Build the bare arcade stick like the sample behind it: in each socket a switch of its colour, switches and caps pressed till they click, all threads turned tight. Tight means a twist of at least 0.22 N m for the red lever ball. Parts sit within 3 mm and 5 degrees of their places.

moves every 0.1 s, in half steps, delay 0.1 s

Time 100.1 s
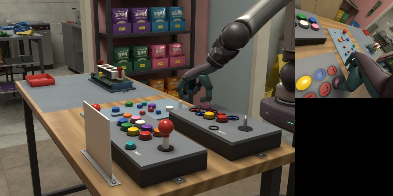C517 R529579498501600500412500547021t518521608i517571608m506544574r490540566l478539560e618488533

R380524549500534502500
R380534549500534502500t500501499
R384536546500534502500
R395538541500532502500
R414536536500532502500
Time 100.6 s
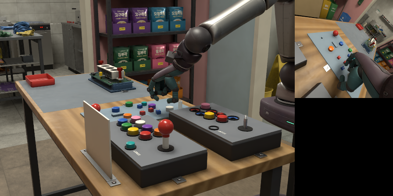C517 R505585508500600500425500567020t517522607i517571608m506544574r490540566l478539560e600497523

R433536529500532500500
R455528520500528500500
R474518510
R491508505500508502500
hold
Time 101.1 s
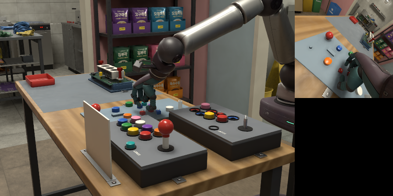C517 R493591512500600500439500579020t517522607i517571608m506544574r490540566l478539560e590505518

hold
hold
R500498502
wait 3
R502512502500502500500t500512500i501489500
R502522502t500502499i501498499m500500499r500500499l501500499
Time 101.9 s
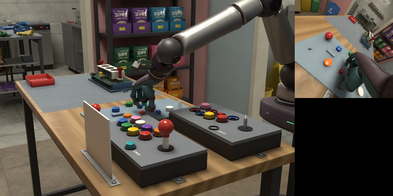C517 R493591512500600500440500580016t517525607i517569608m506544574r490540566l478539560e590505518

R500526502t500503500i500496500m500500501r499500500l501500500
R500520502t500502500i500499500m500500501
Rt500499499i501495499m500500499r500500499l500500499
Rt500501500i500495500m500500499r501500500l500500501
Rt500503500i500496500m499500500l500500501
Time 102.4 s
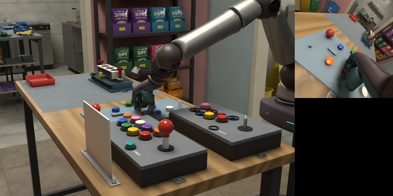C517 R493595512500600500440500580010t517528606i518562607m506543573r490540565l479539559e589506517

Rm500500501r500500501l500500501
Rt500504500i500499500
Rt500499499
Rt501501499i501496499m500500498r500500498l500500498
R502496502t500500499i500499499m500501500r499500500l500500499
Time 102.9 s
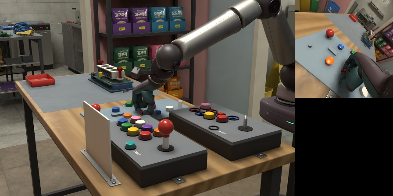C517 R493595512500600500440500580005t517531606i518560608m506543574r490540566l479539560e589506517

R502488502t500503499i500497499m500500498r500500498l500500498
R510474497498502500500i500498499m500500497r500500497l501500497
R524458487498504500500e519482511
R546448474500506500500t501502500i501497499m500500497r500500497l501501497
R572446460500506500500m500500497r500501497
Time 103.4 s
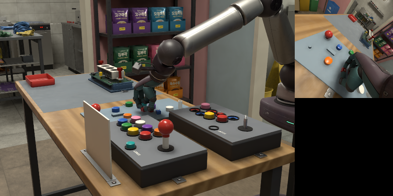C517 R496590510500600500442500581003t517533606i518559608m506543570r490540562l479539556e592503518

R592448449500508500500m500500497l500501498
R603454444500508500500t500502499
R608462441500510500500t500501499i500498499
R608472441500510498500m500500502r500500501l500500501
R603482442500510498500t499500500r500500502l500499502
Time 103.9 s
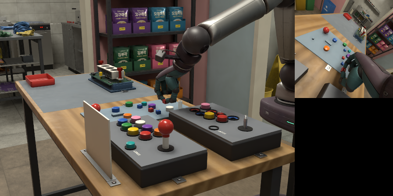C517 R516581499499600500447500585003t518533606i519559608m506543567r490541560l479540554e605496518

R597494447500508498500i500499500m500500503r500500503
R581504457500508500500l501499502
R563516467500508500500m500500502r500500502
R541516480m500500502l500500502
R522512489
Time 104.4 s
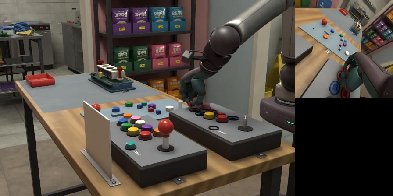C517 R532582489499600500452499588003t517533606i518559608m506543571r490541563l479539557e612495517

R508504497498502498500r500500501
Rm500500501
hold
hold
R502498502
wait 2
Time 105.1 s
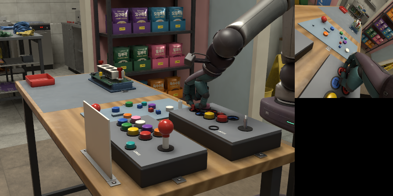C517 R533582489500600500453500588003t517533606i518559608m507543572r490541564l478539558e612495517

R502500502500504500500
R504502503500508500500
R504504501
R502506500
R502508502
R502508502
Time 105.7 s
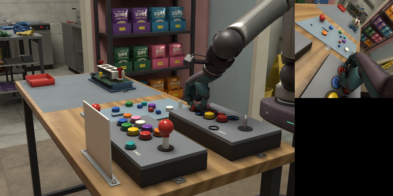C517 R533583489500600500456500590003t517533606i518559608m507543572r490541564l478539558e611495516

hold
hold
hold
Ri500499500
Ri500499500
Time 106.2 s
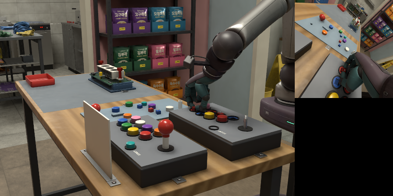C517 R533584489500600500456500590003t517533606i518559608m507543572r490541564l478539558e611495516

Rt500499500i500501500
Rt500496501i500503500
Rt500495501i500505500
Rt500497500
Rt500500499i499503500
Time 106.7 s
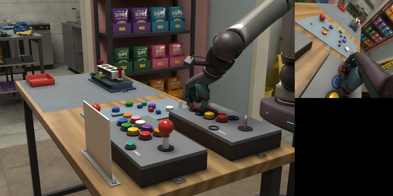C517 R533584489500600500456500590010t517528607i518563608m506543572r490541564l478539558e611495515

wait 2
R499498504
R499496504
R499486504
R499476506i500501500
R494474515m500500501r500500501l500500501
R488482525
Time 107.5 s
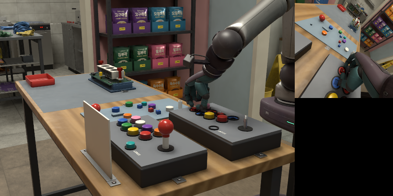C517 R533582489500600500456500590010t517529606i518565608m507543572r490541564l478539558e612495517

R488496525m500500501r500500501
R491506517m500500501
R497518510i500499500
R499526506
R499534504
